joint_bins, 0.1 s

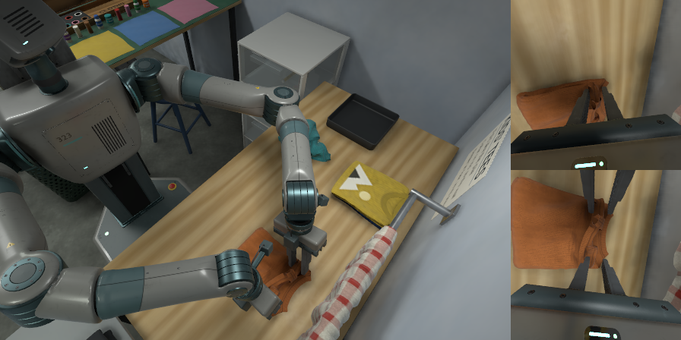R joints 98 4 -103 62 -84 66 -34, 776 76 821, 24 18 -95, 97 2 25, 30. L joints 87 35 -81 82 81 -79 -38, 766 203 822, 27 -15 -95, 96 10 26, 30. Torso joints 536. Base. Camera 844 -40 1608, -41 40 -82, 70 71 0

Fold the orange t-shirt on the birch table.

128 127 128 126 128 128 127 59 128 128 128 128 127 129 128 60 128 128 128 128
